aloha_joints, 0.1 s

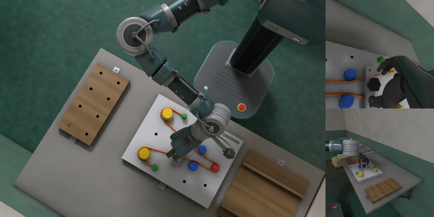R joints 85 33 -104 111 44 -89 112, 530 -70 85, 0 0 -100, 88 -47 0, 61, tips 15 9 124, 24 85 126, 6 85 125, -10 40 66, -21 39 59. Torso joints 692. Base. Camera 622 -97 1184, -16 -9 -98, -50 87 0
[1.478, 0.580, -1.810, 1.944, 0.774, -1.557, 1.962, 0.63, 0.015, 0.009, 0.124, 0.024, 0.085, 0.126, 0.006, 0.085, 0.125, -0.010, 0.040, 0.066, -0.021, 0.039, 0.059, 0.692, 0.000, 0.000, 0.000]

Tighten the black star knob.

[1.517, 0.632, -1.757, 2.027, 0.806, -1.584, 1.966, 0.64, 0.015, 0.009, 0.124, 0.024, 0.085, 0.126, 0.006, 0.085, 0.125, -0.010, 0.040, 0.066, -0.021, 0.039, 0.059, 0.692, 0.000, 0.000, 0.000]
